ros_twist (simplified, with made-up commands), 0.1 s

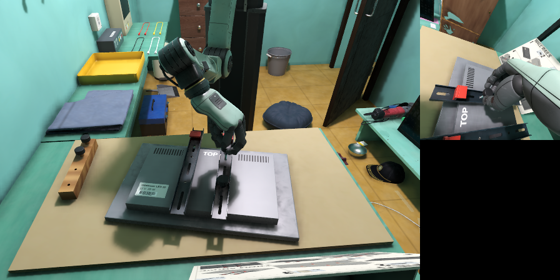R 569 67 129, 0 1 -100, 34 94 1, 19, tips 19 38 149, 31 76 150, 8 75 150, -14 52 68. Base. Camera 1128 142 595, -76 -16 -62, -20 98 -1

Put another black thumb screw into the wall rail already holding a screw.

twist: {linear: {x: 0.000, y: 0.002, z: -0.018}, angular: {x: 0.00, y: 0.00, z: 0.00}}
gripper: {position: 0.004}
thumb: {thumb_x: 0.000, thumb_y: 0.000, thumb_z: 0.000}
index: {index_x: 0.000, index_y: 0.000, index_z: 0.000}
middle: {middle_x: 0.000, middle_y: 0.000, middle_z: 0.000}
ring: {ring_x: 0.000, ring_y: 0.000, ring_z: 0.000}
cmd_vel: {linear: {x: 0.000, y: 0.000}, angular: {z: 0.00}}
